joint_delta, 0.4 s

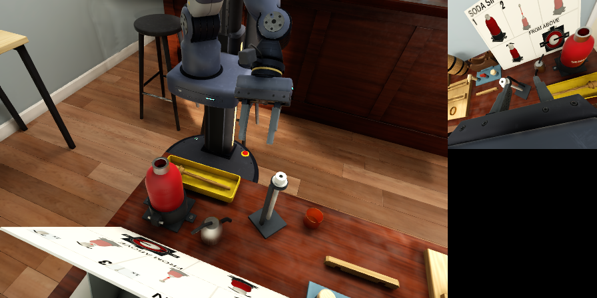R joints -47 28 97 -61 30 -83, 491 328 226, 71 13 -70, 3 -99 -15, 48. Torso joints 510. Camera 893 398 590, -67 -23 -71, -36 93 4

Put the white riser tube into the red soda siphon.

R457549498204473646500
